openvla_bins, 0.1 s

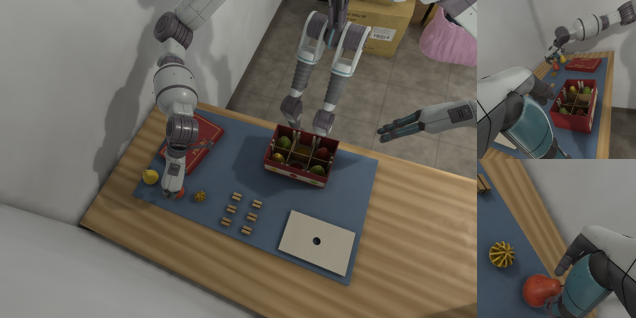R -240 103 975, -30 38 87, -17 88 -45, 25, tips 21 26 153, 22 89 155, 8 54 93. L 469 -84 745, -11 19 98, 97 -18 14, 119, tips 21 14 152, 30 -130 154, 6 -130 154. Base. Camera 965, -13 -43 -89

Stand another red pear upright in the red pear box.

128 128 128 128 128 128 44 128 130 128 128 125 128 128 128 128 128 128 128 128 128 128 255 128 128 128 128 128 128 128 128 128 128 128 128
